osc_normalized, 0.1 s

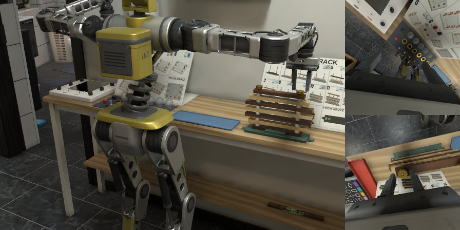R 285 -543 210, 0 0 -100, -1 100 0, 38. L 320 380 315, 0 0 -100, 48 -88 0, 110. Base. Camera -1189 -851 670, 80 47 -36, 50 -87 -4

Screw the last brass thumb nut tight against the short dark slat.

[-0.073, 0.000, 0.056, 0.000, 0.000, 0.000, -0.41, 0.000, 0.000, 0.000, 0.000, 0.000, 0.000, -1.00, 0.000, 0.000, 0.000]
